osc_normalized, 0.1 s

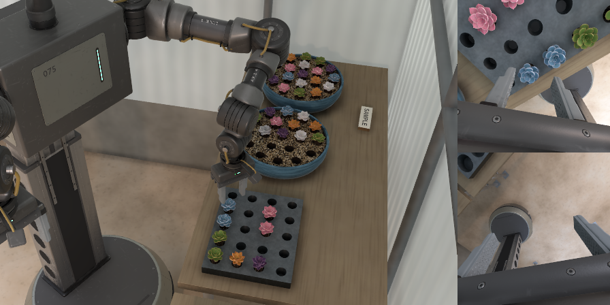R 482 -411 485, 0 0 -100, 0 -100 0, 110. L 471 202 122, 0 0 -100, -37 -93 0, 52. Base. Camera 1128 -640 1289, -45 57 -69, 77 64 2

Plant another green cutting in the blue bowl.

[0.000, 0.000, 0.000, 0.000, 0.000, 0.000, -1.00, 0.045, -0.118, -0.022, -0.008, -0.004, 0.021, 0.05, 0.000, 0.000, 0.000]
